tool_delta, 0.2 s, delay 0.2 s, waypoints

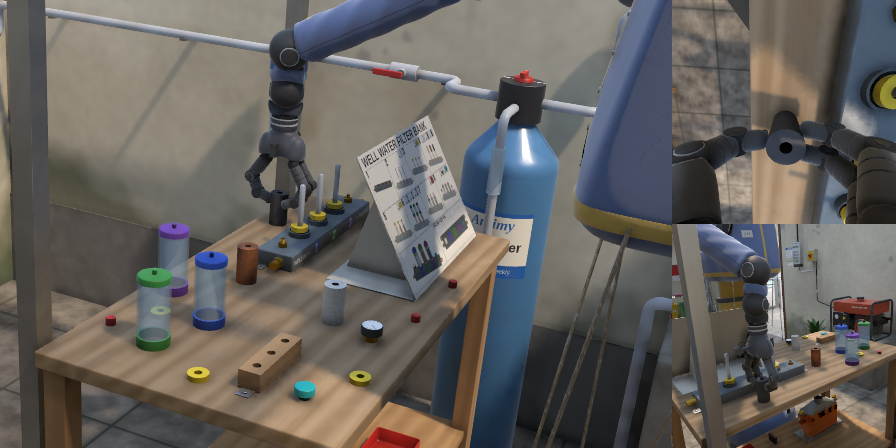R -71 750 2118, -1 100 0, 91 1 -40, 32, tips 0 -29 158, 15 27 160, -15 25 160. Base. Camera 798, 3 35 94, 100 -8 0

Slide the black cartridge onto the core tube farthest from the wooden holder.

R500501493499500499484t500509497i500493497m500493497 B500500500
